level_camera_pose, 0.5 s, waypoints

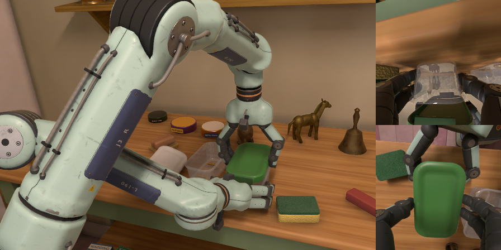R 123 495 818, 2 100 7, -93 -1 37, 91, tips 0 -59 177, 15 55 178, -15 55 178. L 112 563 782, 48 44 76, -85 0 53, 72, tips 0 49 176, 15 -45 178, -15 -46 178. Camera 597, -3 43 90, 100 8 0
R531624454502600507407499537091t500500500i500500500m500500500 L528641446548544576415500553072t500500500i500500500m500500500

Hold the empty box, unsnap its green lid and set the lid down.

R544622461502600507408499540077t500526497i500478498m500479498 L528641446548544576415500553075t500501500i500498500m500499500
